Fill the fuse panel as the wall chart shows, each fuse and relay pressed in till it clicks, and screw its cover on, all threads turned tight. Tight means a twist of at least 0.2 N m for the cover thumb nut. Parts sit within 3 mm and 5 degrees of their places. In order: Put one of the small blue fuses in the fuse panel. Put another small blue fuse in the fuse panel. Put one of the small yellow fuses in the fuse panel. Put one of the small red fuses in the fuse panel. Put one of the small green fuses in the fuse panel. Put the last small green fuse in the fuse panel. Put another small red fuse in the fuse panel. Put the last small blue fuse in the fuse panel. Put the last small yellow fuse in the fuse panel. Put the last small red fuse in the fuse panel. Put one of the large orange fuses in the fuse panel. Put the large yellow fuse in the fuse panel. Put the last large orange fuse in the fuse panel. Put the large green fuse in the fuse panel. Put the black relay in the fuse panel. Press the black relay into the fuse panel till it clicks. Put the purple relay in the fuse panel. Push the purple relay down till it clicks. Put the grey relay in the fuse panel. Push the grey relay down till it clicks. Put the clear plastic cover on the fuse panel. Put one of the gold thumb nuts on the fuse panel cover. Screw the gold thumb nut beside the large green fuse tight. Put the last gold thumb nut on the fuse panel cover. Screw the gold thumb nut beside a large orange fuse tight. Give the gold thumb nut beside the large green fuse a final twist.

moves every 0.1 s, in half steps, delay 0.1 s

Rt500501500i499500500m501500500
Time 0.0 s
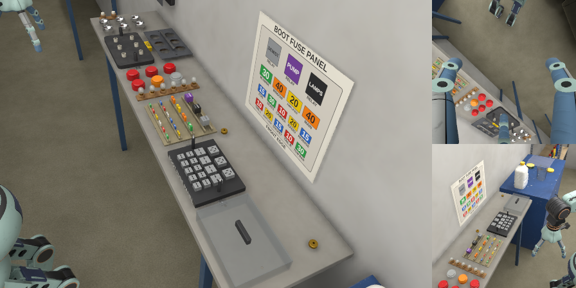C543 R362625487500600499428500569142t500418647i571541647m429541647e339562404

R500500500500494500500t500512500i490494500m510494500
R500500500502484499500
R500500500502466499500t500510499i491495499m509495499
R500500500500450500500t500507499i491495499m509495499
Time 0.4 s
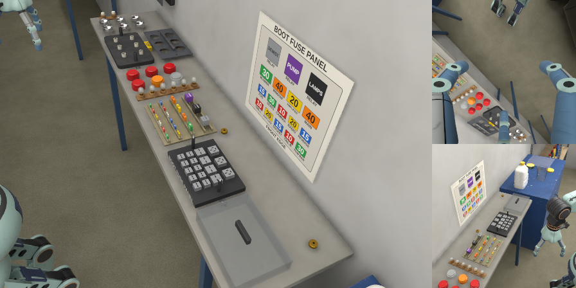C543 R362625487500600500420500559123t500430647i560535647m440535647e338562404

R500500500500430500500t500506500i490495500m510495500
R500500500500412500500t500505500i490494500m510494500
R500500500499402498500t500506500i489494500m511494500
R500500500499398498500t500507500i490494500m510494500
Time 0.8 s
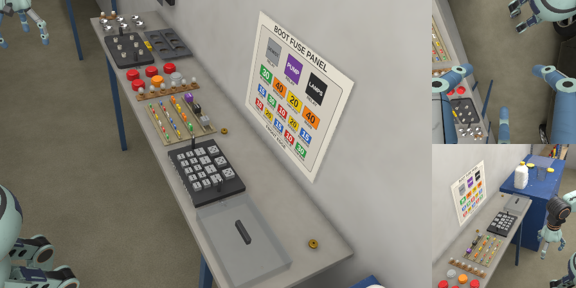C543 R362625487500600500400500501100t500438646i548528647m452528647e338562404

R500500500500404500500t500508500i490494500m510494500
R500500500500408500500t500509500i490494500m510494500
R500500500500426500500t500509500i490494500m510494500
R500500500500444500500t500509500i490494500m510494500
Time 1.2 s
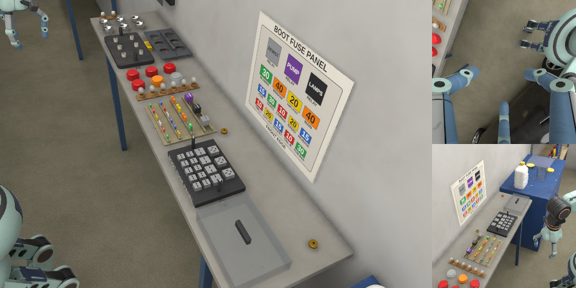C543 R362625487500600500420500440074t500449646i536521647m464521647e338562404

R500500500502468499500t500511500i490494500m510494500
R500500500502488499500t500512500i489494500m511494500
R500500500500498500500t500512500i489494500m511494500
Rt500512500i489494500m511494500
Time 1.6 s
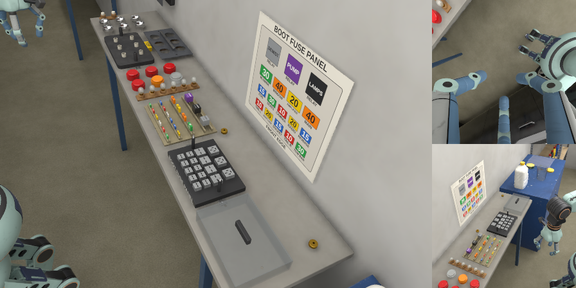C543 R362625487500600500430500429046t500463647i524514647m476514647e338562404

Rt500512500i495497500m505497500
Rt500512500i495497500m505497500
Rt500509500i499499500m501499500 B502498498
Rt500502499i493496498m507496498 B507493493
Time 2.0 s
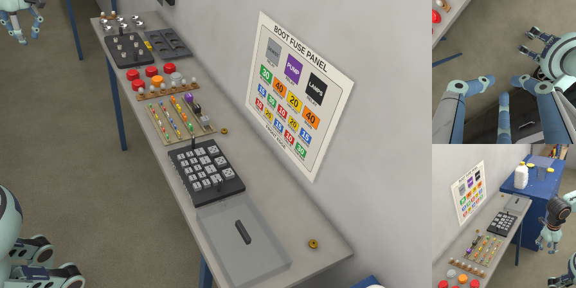C543 R362625487500600500430500429026t500477647i517510647m483510647e339562404

Rt500502500i499499500m501499500 B512488488
Rt500502500i497498499m503498499 B517482483
Rt500506498i495497497m505497497 B522477478
R502500499t500501500i501500500m499500500 B527472473
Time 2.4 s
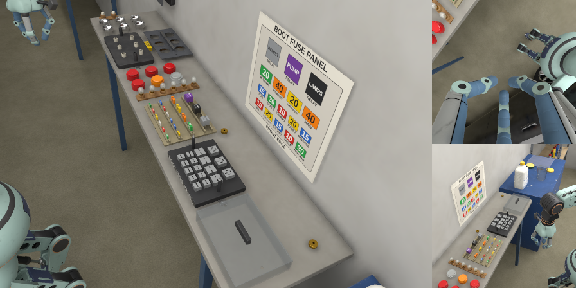C543 R376625486500600500426500432017t500481646i513507645m487508645e349562404

Rt500501501i503502501m497502501 B530469470
B532466467
B534464465
B535462464
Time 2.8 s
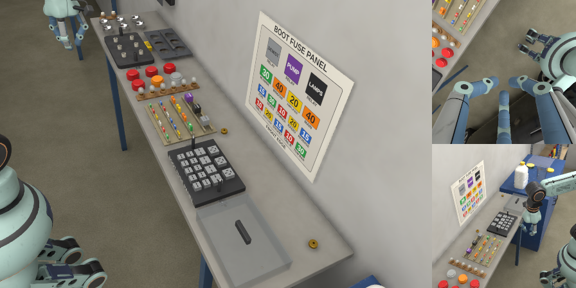C543 R404625481500600500420500440020t500481647i515509646m484509646e368562402

B535462464
B534464465
B533466466
B531468468
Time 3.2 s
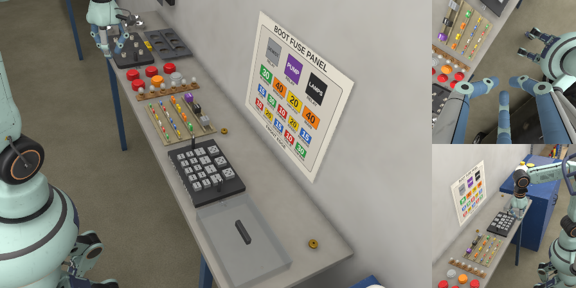C543 R434625472500600500414500449021t500482647i516509646m484509646e390562397

B527471472
B523475476
B520479480
B515485485
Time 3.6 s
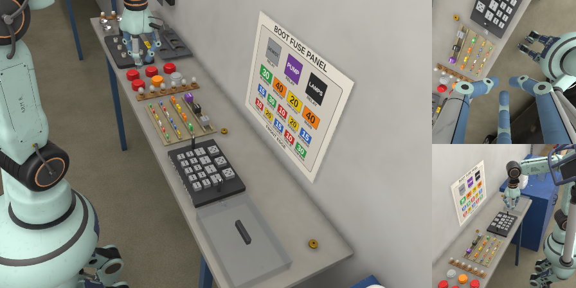C543 R454625464500600500410500456021t500482647i516509646m484509646e404562393

B510490491
B504496496
hold
hold
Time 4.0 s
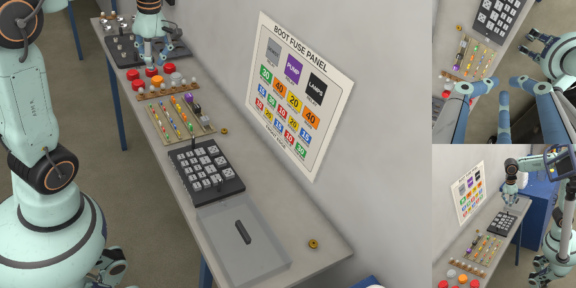C543 R458625462500600500410500457021t500482647i516509646m484509646e408562392

R498500501
hold
hold
hold
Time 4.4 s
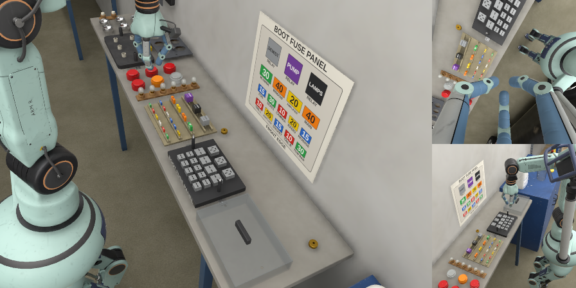C543 R458625462500600500410500457021t500482647i516509646m484509646e408562392

hold
R504500507
R509500519
R516502537
R524506553
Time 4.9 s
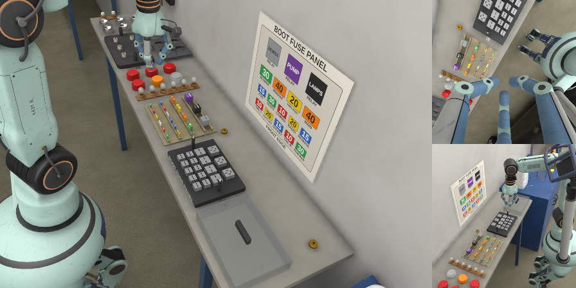C543 R459625465500600500410500457021t500482647i516509646m484509646e410563395

R533528569
R534554576
R530576569
R524592556
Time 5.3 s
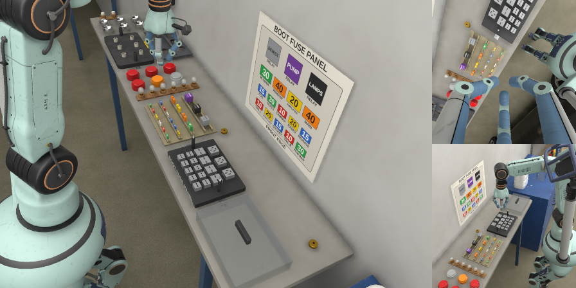C543 R466633480500600500410499457021t500482647i516509646m484509646e420566409

R519600544
R517604535
R514608528
R511608522
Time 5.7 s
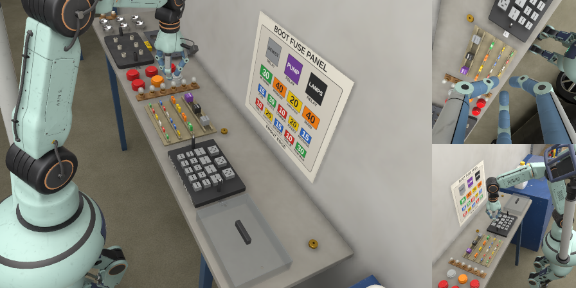C543 R470655489500600500410499457021t500482647i516509646m484509646e426570420

R507610518
R506610513
R505602509
R504594507
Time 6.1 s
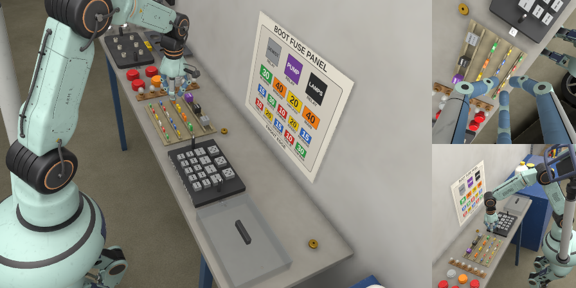C543 R471679493500600500410499457021t500482647i516509646m484509646e432576429

R501572504
R500550500
R499530498
R500516500
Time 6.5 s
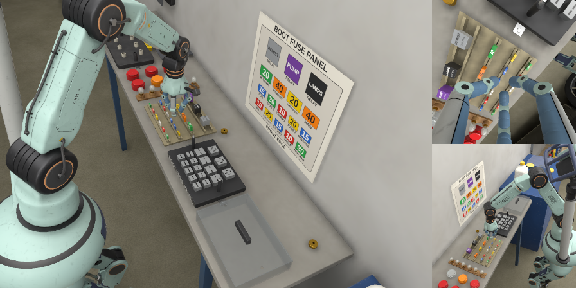C543 R472693493500600500410500457021t500482647i516509646m484509646e435579433

hold
hold
hold
R497504500
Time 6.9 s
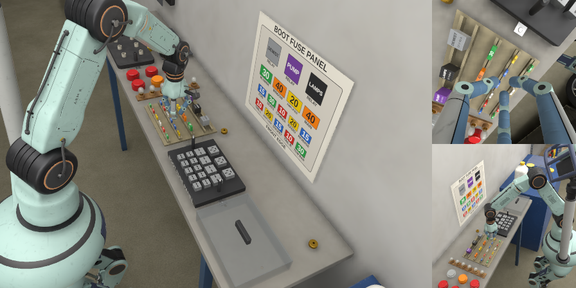C543 R472694494500600500410500457021t500482647i516509646m484509646e435580434

R496512498
R493522498
R493530498
R494534500
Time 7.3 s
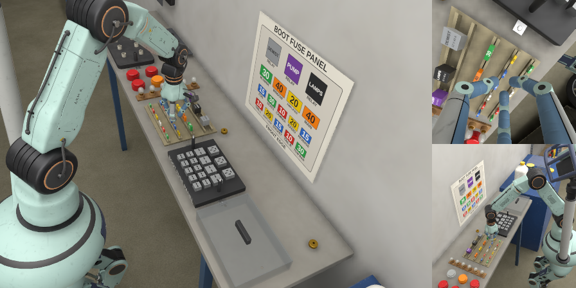C543 R470698493500600500410500457021t500482647i516509646m484509646e436581435

R496532498
R497524500
R499516498
R500508500
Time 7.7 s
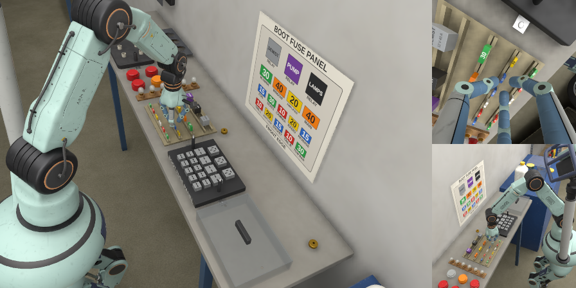C543 R470704493500600500410500457021t500482647i516509646m484509646e437583437

R500504500
hold
hold
hold
R500506500
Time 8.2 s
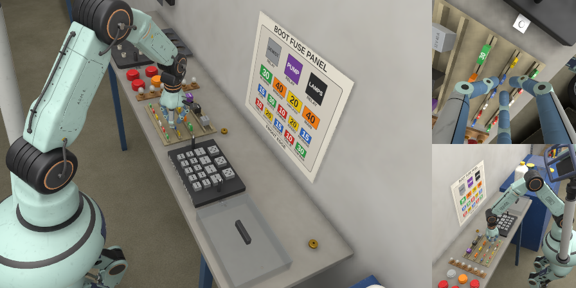C543 R470704493500600500410500457021t500482647i516509646m484509646e438583438

R500512500
R500516500
R500516500
R500514500
